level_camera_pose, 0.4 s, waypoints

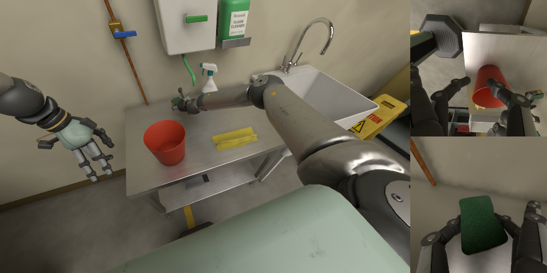R -161 575 715, -47 51 73, 80 -10 59, 46, tips 0 -33 145, 23 91 139, 0 30 146, -23 92 138. L -319 401 257, 25 96 8, -32 0 95, 29, tips 0 24 145, 23 -103 129, 0 -23 147, -23 -102 130. Camera 632, 0 79 62, 100 0 0
R460644429453551573580490559046t500500500i500500500m500500500r500500500 L420600314525596508468500595029t500500500i500500500m500500500r500500500

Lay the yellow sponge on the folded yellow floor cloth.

R477641411474560576592491539034t500504499i500506495m500495500r500506496 L420600314526596508468501595029i500499500r500499500
